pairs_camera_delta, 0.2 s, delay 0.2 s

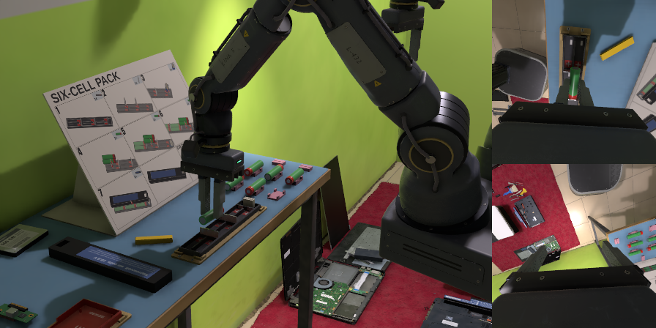R 357 -242 1658, 0 93 37, -70 27 -67, 110. L -65 86 1344, -3 95 32, -88 -18 45, 17. Base. Camera 637, 0 -93 -37

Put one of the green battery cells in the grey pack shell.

R: position x=+0 y=+0 z=+0 | L: position x=-29 y=+16 z=-38 rotation rx=-1.8 ry=-0.4 rz=+0.8 grip=-17 | base forward=+0 left=+0 turn_left=+0.0
